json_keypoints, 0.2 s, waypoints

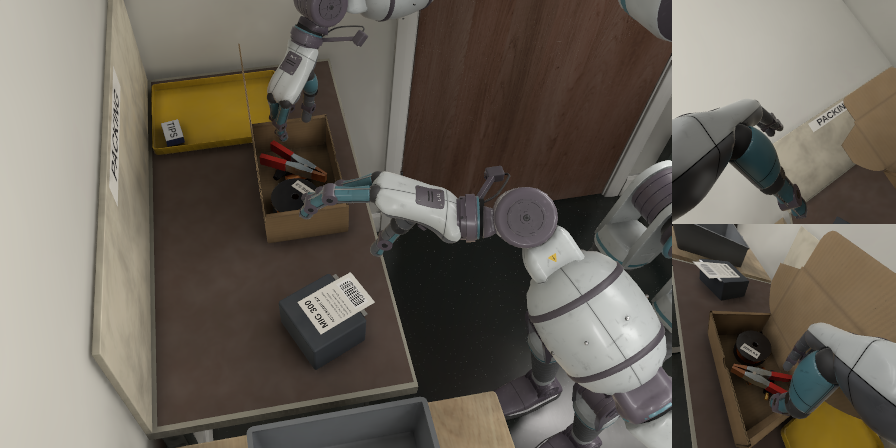R 500 -556 923, 0 0 -100, 90 44 0, 30, tips 23 23 153, 22 93 155, 9 55 84. L 576 -148 1108, 61 -35 -71, -61 36 -71, 119, tips 22 14 152, 30 -130 154, 6 -130 154. Base. Camera 835 374 1888, -25 -55 -80, -91 42 0
{"right": {"points": [499.4, -555.2, 1043.4, 477.2, -566.8, 923.4, 522.4, -544.7, 923.4], "thumb": [22.6, 23.5, 153.4], "index": [21.5, 93.2, 154.9], "middle": [9.0, 55.4, 84.3]}, "left": {"points": [502.6, -106.2, 1192.9, 534.0, -123.5, 1059.0, 618.6, -173.3, 1157.4], "thumb": [21.5, 13.6, 151.9], "index": [29.9, -129.7, 153.6], "middle": [5.8, -130.2, 154.5]}, "base": [0.0, 0.0, 0.000]}

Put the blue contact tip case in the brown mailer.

{"right": {"points": [474.7, -605.4, 1056.2, 444.9, -618.0, 936.1, 505.7, -594.1, 936.3], "thumb": [21.6, 11.5, 153.3], "index": [21.5, 104.2, 154.9], "middle": [9.0, 54.8, 90.7]}, "left": {"points": [502.2, -107.3, 1193.1, 533.8, -124.4, 1059.2, 618.3, -174.2, 1157.6]}}
